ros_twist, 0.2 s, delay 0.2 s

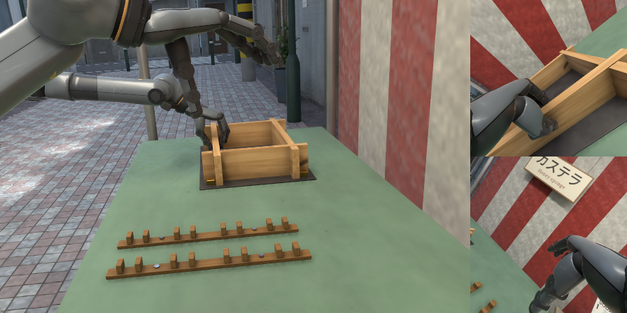R 618 -328 1121, 51 0 -86, 86 0 51, 96, tips 17 -13 122, 29 106 123, 6 107 125, -18 107 121. L 781 264 863, 16 -9 -98, -93 31 -18, 14, tips 17 -27 123, 24 -58 124, 6 -57 125, -14 -58 120. Base. Camera 421 -866 1196, 33 89 -30, 93 -36 -7

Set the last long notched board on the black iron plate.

right_twist: {linear: {x: 0.000, y: 0.000, z: 0.000}, angular: {x: 0.00, y: 0.00, z: 0.00}}
right_gripper: {position: 0.096}
right_thumb: {thumb_x: 0.000, thumb_y: 0.000, thumb_z: 0.000}
right_index: {index_x: 0.000, index_y: 0.000, index_z: 0.000}
right_middle: {middle_x: 0.000, middle_y: 0.000, middle_z: 0.000}
right_ring: {ring_x: 0.000, ring_y: 0.000, ring_z: 0.000}
left_twist: {linear: {x: 0.000, y: 0.000, z: 0.047}, angular: {x: 0.00, y: 0.00, z: 0.00}}
left_gripper: {position: 0.025}
left_thumb: {thumb_x: 0.000, thumb_y: 0.020, thumb_z: 0.000}
left_index: {index_x: 0.006, index_y: -0.032, index_z: 0.001}
left_middle: {middle_x: 0.000, middle_y: -0.031, middle_z: 0.000}
left_ring: {ring_x: -0.005, ring_y: -0.030, ring_z: 0.000}
cmd_vel: {linear: {x: 0.000, y: 0.000}, angular: {z: 0.00}}
